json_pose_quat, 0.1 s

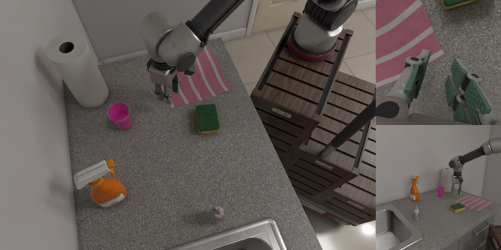R 601 462 78, 0 -1 -100, -6 100 -1, 36. Camera 296 868 802, 24 -40 -88, -88 -48 -1
{"arm": {"position": [0.601, 0.462, 0.078], "rotation": [0.001, -0.031, 1.000, -0.004], "gripper": 0.036}}

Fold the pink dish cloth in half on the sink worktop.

{"arm": {"position": [0.601, 0.463, 0.075]}}
